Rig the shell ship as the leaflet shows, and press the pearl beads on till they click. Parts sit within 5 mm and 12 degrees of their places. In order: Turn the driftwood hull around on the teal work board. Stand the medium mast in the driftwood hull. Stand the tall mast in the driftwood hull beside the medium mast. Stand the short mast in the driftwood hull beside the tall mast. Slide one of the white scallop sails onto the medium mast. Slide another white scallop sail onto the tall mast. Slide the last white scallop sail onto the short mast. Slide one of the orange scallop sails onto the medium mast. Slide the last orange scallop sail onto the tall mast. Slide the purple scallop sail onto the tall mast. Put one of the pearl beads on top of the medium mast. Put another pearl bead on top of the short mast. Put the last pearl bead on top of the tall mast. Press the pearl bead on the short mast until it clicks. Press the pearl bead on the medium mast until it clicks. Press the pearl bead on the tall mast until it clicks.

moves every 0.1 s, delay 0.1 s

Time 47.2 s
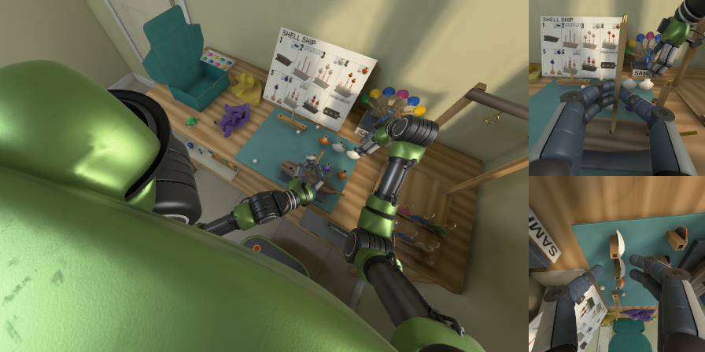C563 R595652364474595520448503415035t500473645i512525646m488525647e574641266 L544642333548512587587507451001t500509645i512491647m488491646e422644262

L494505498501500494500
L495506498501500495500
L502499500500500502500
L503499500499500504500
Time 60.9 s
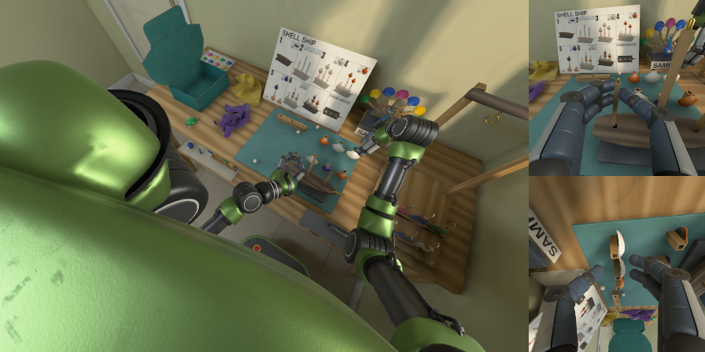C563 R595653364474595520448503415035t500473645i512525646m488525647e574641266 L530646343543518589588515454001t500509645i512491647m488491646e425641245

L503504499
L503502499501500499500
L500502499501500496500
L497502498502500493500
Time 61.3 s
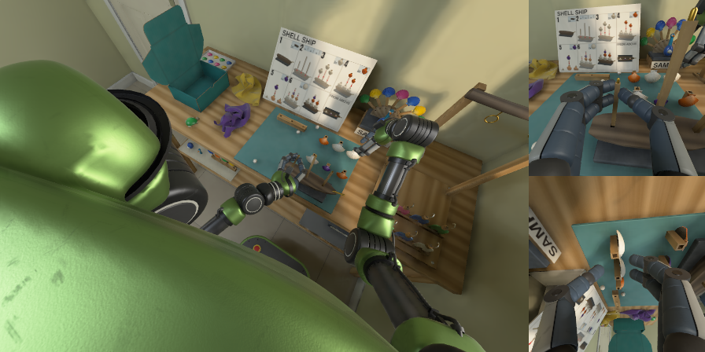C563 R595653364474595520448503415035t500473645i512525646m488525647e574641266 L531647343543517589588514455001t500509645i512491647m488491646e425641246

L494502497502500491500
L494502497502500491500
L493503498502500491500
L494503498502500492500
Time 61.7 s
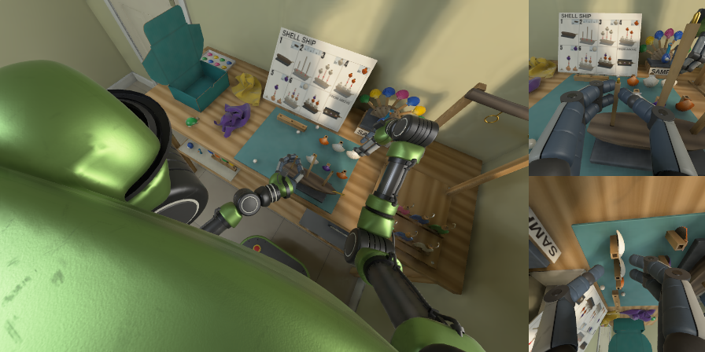C563 R595652364474595520448503415035t500473645i512525646m488525647e574641266 L529648342544511589589506455001t500509645i512491647m488491646e424639244

L494503499502500493500
L496503499501500495500
L497504499t500483492
L499505499
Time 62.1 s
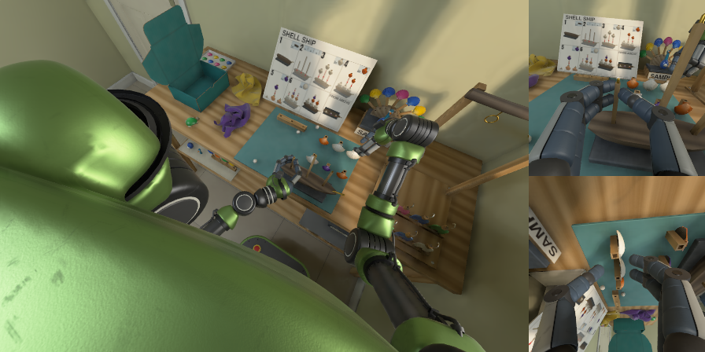C563 R595653364474595519448503415035t500473645i512525646m488525647e574641266 L527649342545506589589500455001t500509645i512491647m488491646e424638241

L500506499
L500506499
L500506499
L500505499t500491497i500508497m500508497
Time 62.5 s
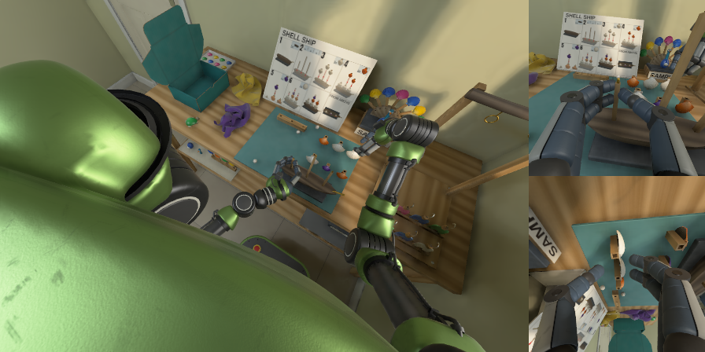C563 R595653364474595520448503415035t500473645i512525646m488525647e574641266 L527651342545506589589500455001t500509645i512491647m488491646e424638241

Lt500501500i500501500m500501500
Lt500501500i500498500m500498500
Lt500502500i500497500m500497500
Lt500503499i500496499m500496499
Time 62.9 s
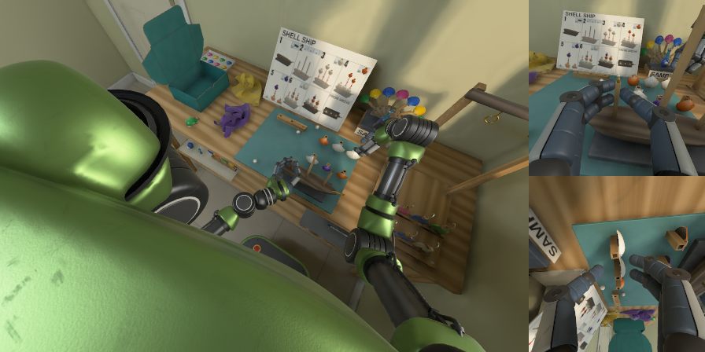C563 R595653364474595520448503415035t500473645i512525646m488525647e574641266 L527652342545506589589500455005t500512646i512489647m488489647e424638241

Lt500508500i500492500m500493500
Lt500507500
Li500495500
hold
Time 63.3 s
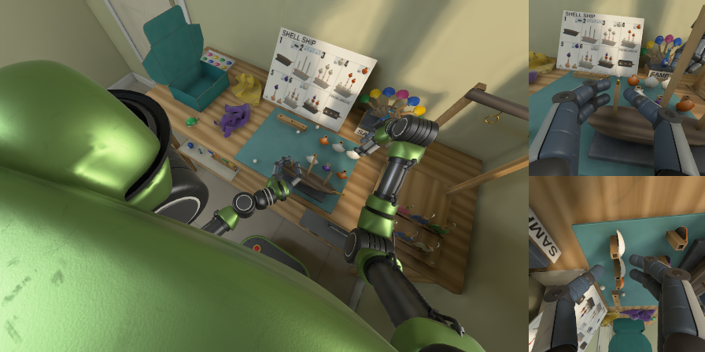C563 R595653364474595520448503415035t500473645i512525646m488525647e574641266 L527652342545506589589500455019t500519645i512482647m488483647e424638241

Lm500499500
hold
hold
R499507499502500499500 L495499490
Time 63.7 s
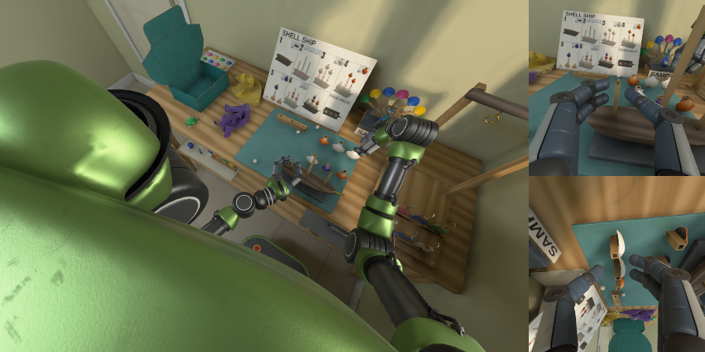C563 R595653364474595520448503415035t500473645i512525646m488525647e574641266 L527652342545506589589500455021t500520645i512481647m488482647e424638241

R498515499503500498500 L492496483
R498522498505500497500 L492490486499501500500
R498524498505500497500 L498482498498502501500
R499524499 L508473518496504503500
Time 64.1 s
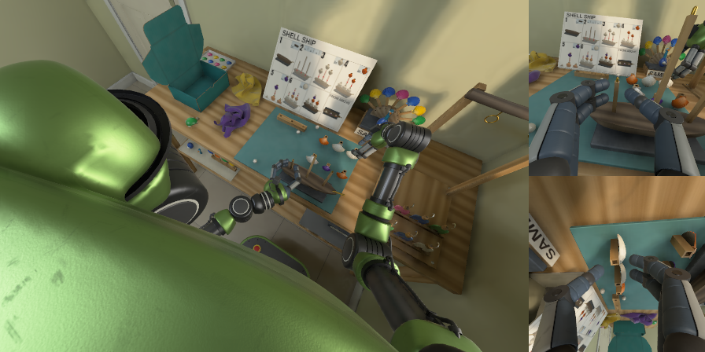C563 R595658364476594523448507415035t500473645i512525646m488525647e573643263 L525650338545506589589499455021t500520645i512481647m488482647e420636240

R500523500 L516467535493505505500
R501520501 L519464546492506507500
R500517500t500503500i500496500m500496500 L516464549491506507500
R500510500t500504500m500495500 L507468546491506507500
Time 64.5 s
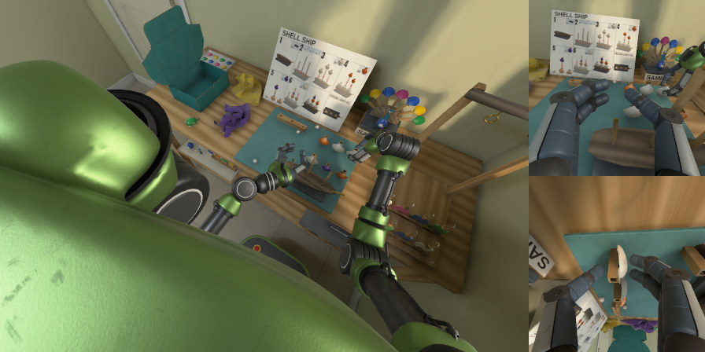C563 R595666364477594525448510415035t500473645i512525646m488525647e571645260 L530639350550515585586501449021t500520645i512481647m488482647e435643241

R499504499t500504500i500495500m500495500 L494475542491506507500
Rt500504500i500495500m500495500 L477485535491506507500
Rt500504500i500495500m500495500 L462494530491507506500
Rt500504500i500495500m500495500 L449502525492507506500
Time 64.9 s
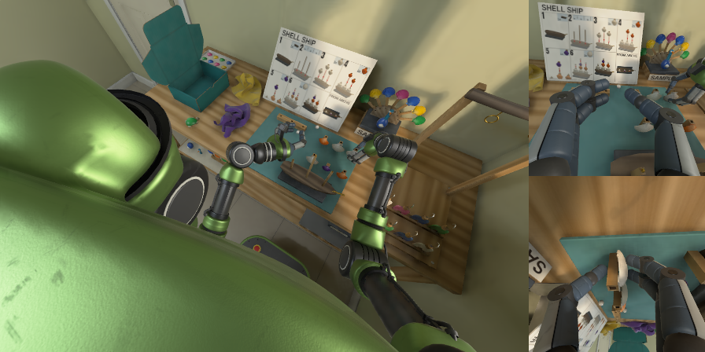C563 R595668364477594525448510415024t500479645i512519646m488519647e571646258 L527632364554528579582501443021t500520645i512481647m488482647e454652255

Rt500501500i500495500m500495500 L442506523492507506500
Rt500502499i500498499m500498499 L441508521492506506500
Rt500507498i500495498m500495498 L444508519492506506500
Rt500513496i500492497m500492497 L455507515494504505500
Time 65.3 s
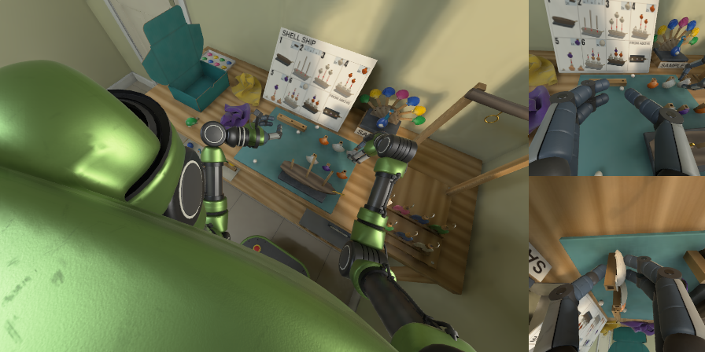C563 R595668364477594525448510415021t500479645i512517647m488517647e571646258 L508634372558539571577501436021t500520645i512481647m488482647e463655267

Rt500513495m500491497 L468505511496503504500
Ri500490497m500490497 L483503505497502502500
hold
Rt500511496i500489496m500489496
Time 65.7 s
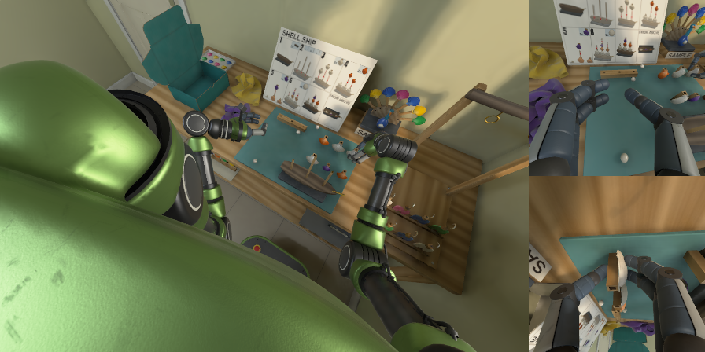C563 R595668364477594525448510415018t500482644i512517647m488517647e571646258 L497636375560545566574500433021t500520645i512481647m488482647e464655277

hold
hold
R500497499 L500498499
R500492499e501493501 L500492499e500493500
R500484499e501484501 L500484499e500485500
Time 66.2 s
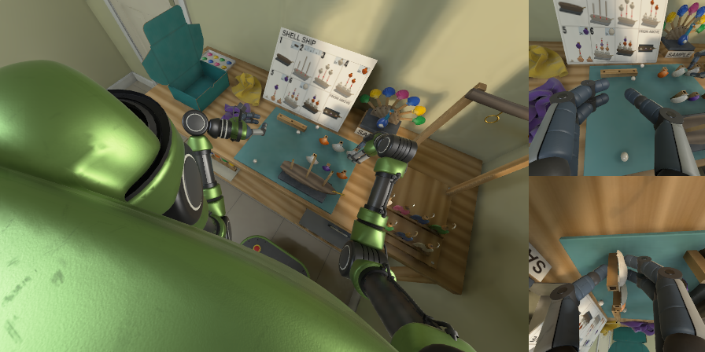C563 R595667364477594525448510415018t500482644i512517647m488517647e571646258 L497636375559546566574500433021t500520645i512481647m488482647e463655278

R500475499e501476501 L500475499e500477501
R500468499e501473502 L500469499e500474503
R500468499e501472502 L500468499e500474503
R500469499e501473502 L500469499e500474502
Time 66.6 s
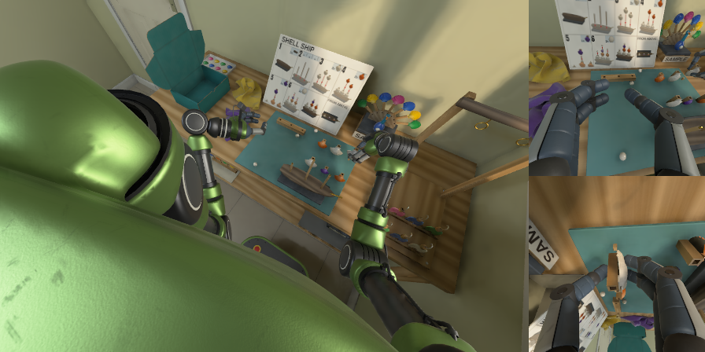C563 R595666364477594525448510415018t500482644i512517647m488517647e571647258 L497635376559546566575500433021t500520645i512481647m488482647e463657278

R500473499e501473501 L500473499e500474500
R500473499e501473501 L500473499e500474500
R500474499e500473501 L500474499e500474499
R500473499e500473501 L500473498e500474500
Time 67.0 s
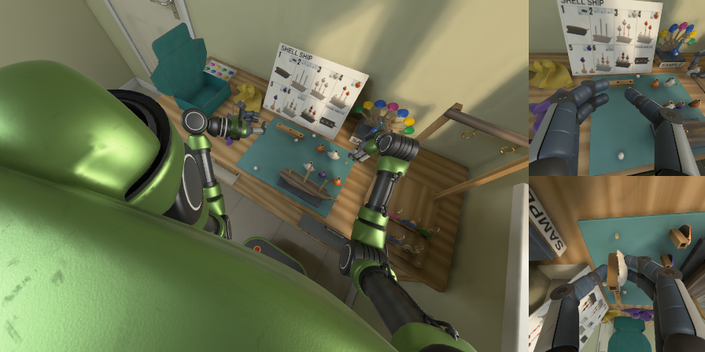C563 R595666364477594525448510415018t500482644i512517647m488517647e571647259 L497634376559546566575500433021t500520645i512481647m488482647e463657279

R500474499e500474501 L500474498e500474500
R500477499e500475500 L499477499e500474498
R500483499e500478499 L499483499e501477496
hold
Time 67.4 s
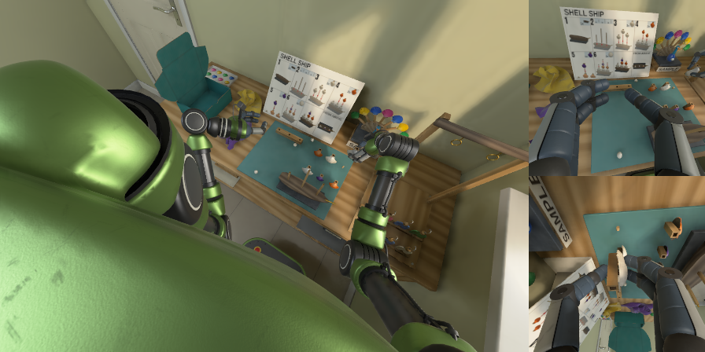C563 R595666364477594525448510415018t500482644i512517647m488517647e571647259 L497635375559546566574500433021t500520645i512481647m488482647e463657279

hold
hold
hold
hold
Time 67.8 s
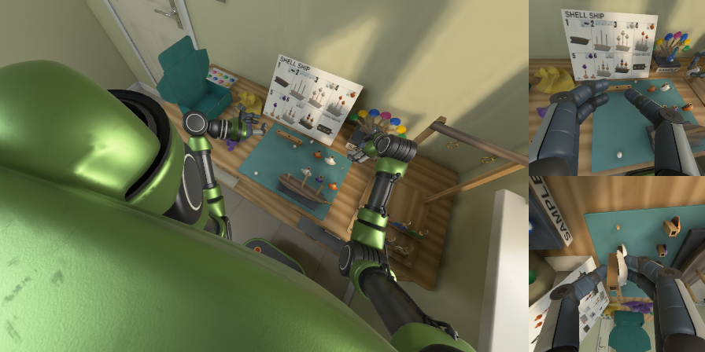C563 R595668364477594525448510415018t500482644i512517647m488517647e571646258 L497636375559546566575500433021t500520645i512481647m488482647e463655278

hold
R493496492501500500500
R486494484503500501500
R475490472504500502500
R468487463506500503500
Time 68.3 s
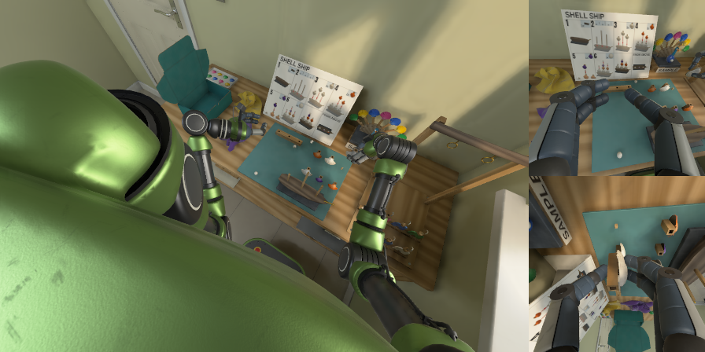C563 R593667362477594526448511415018t500482644i512517647m488517647e570647256 L497636375559546566574500433021t500520645i512481647m488482647e463655278

R462484456507500503500
R459483454507499503500
R457483453507499503500
R457483453507500503500
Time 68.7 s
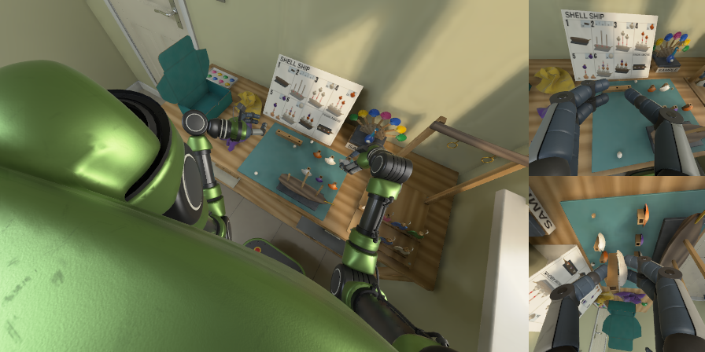C563 R581662348474591533447516416018t500482644i512517647m488517647e564653241 L497636375559546566574500433021t500520645i512481647m488482647e463655278

R457483453507500503500
R458483453507500504500
R460484455506499504500t500510497m500488496
R463486459506499503500
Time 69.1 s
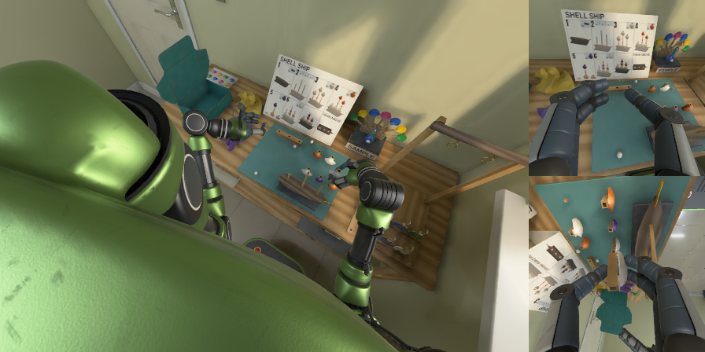C563 R567656332471587541447521418018t500482644i512517647m488517647e558655222 L497636376559546566574500433021t500520645i512481647m488482647e463655278

R473493470504500502500
R483500481503500502500
hold
hold
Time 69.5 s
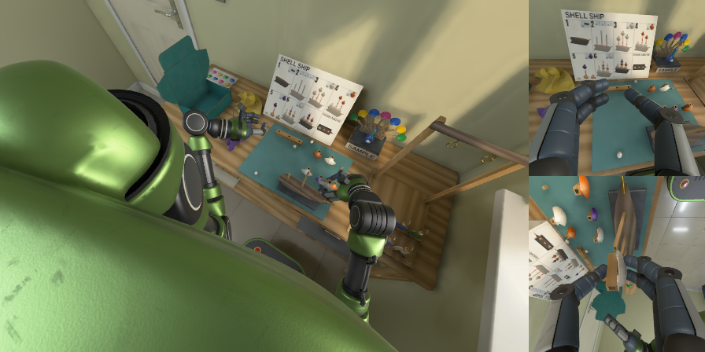C563 R557653321469583546446524419018t500481645i512517646m488516647e556655208 L497636376559546566574500433021t500520645i512481647m488482647e464655279

hold
R500500499
hold
hold
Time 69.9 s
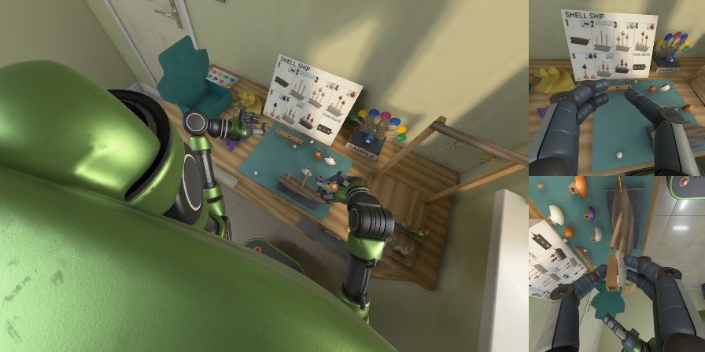C563 R556654320468583546446524419018t500481645i512517646m488516647e555654206 L497636376559546566574500433021t500520645i512481647m488482647e463655278

R501501500499499500500
R502503501499498499500
R503504502499498499500
R503504502499498499500
R503504500
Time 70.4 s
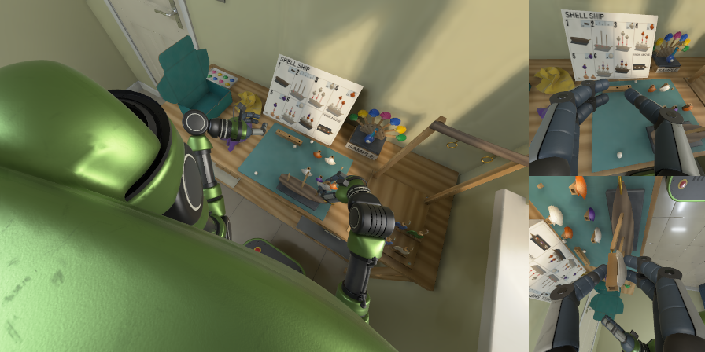C563 R556655321468583545448524418018t500481645i512517646m488516647e555655207 L497636376559546566574500433021t500520645i512481647m488482647e463655278

R502504498
R501505497499500500500
R500504498497500499500
R500504500494500499500
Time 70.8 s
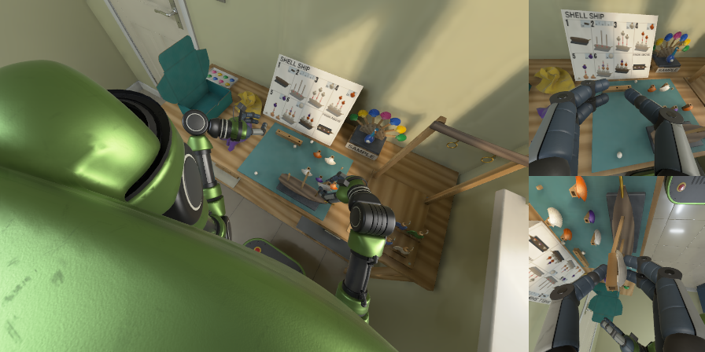C563 R557656321467584544449523417018t500481645i512517646m488516647e555655207 L497636376559546566574500433021t500520645i512481647m488482647e463655278

R499503503491500498500
R499503504489500497500
R498501505488500497500
R498501505488500497500
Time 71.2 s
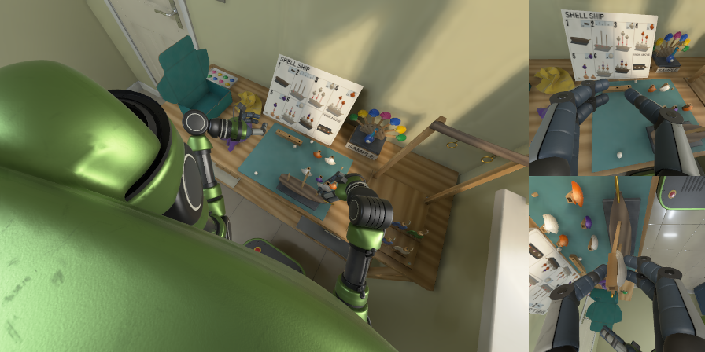C563 R557658322469588536449517416018t500481645i512517646m488516647e556655213 L497636376559546566574500433021t500520645i512481647m488482647e463655278

R498502504488500497500
R498503504490500497500
R499503503491500498500
R500502501494500499500
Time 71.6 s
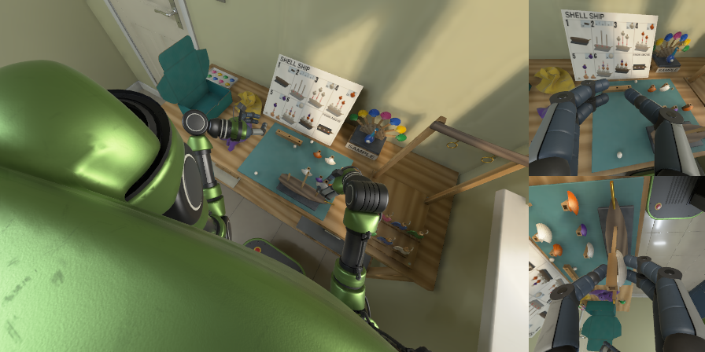C563 R557659323473594523450507414018t500481645i512517646m488516647e557655223 L497636376559546566574500433021t500520645i512481647m488482647e463655278

R500500500
hold
hold
hold
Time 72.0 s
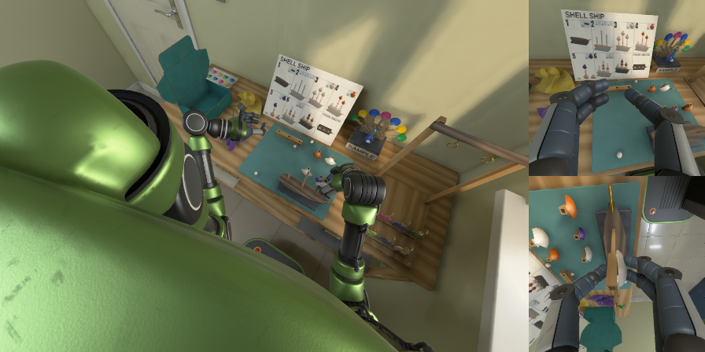C563 R557660324474595518450502414018t500481645i512517646m488516647e557655227 L497636376559546566574500433021t500520645i512481647m488482647e463655278

R500507499
R500515499
R499526498500501500500
R499532498
R499535498
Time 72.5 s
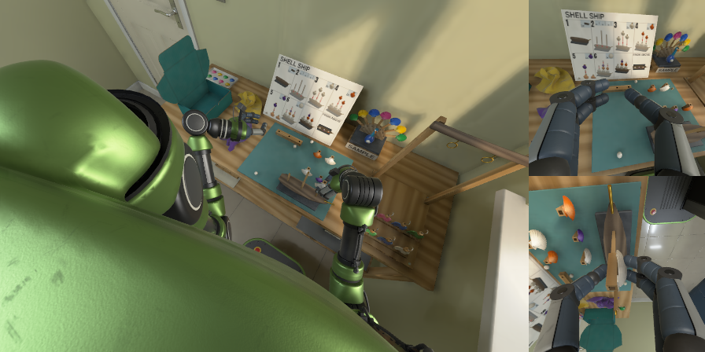C563 R556664324474595518449502414018t500481645i512517646m488516647e557655225 L497636376559546566574500433021t500520645i512481647m488482647e464655278

R499536498501501500500
R499534498501502500500
R499531498
R499523499500501500500
